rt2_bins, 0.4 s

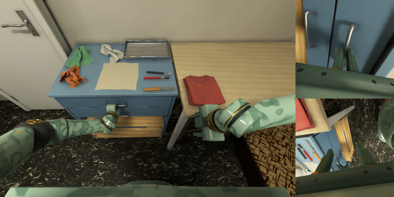R 347 -189 902, 33 14 -93, -94 0 -34, 59. L 579 202 681, 87 1 -50, 50 1 87, 10. Base. Head 0 54. Camera 137 0 1367, 59 0 -81, 0 -100 0

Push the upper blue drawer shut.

0 128 128 128 128 128 128 117 133 128 128 128 128 128 255 128 128 128 128 128
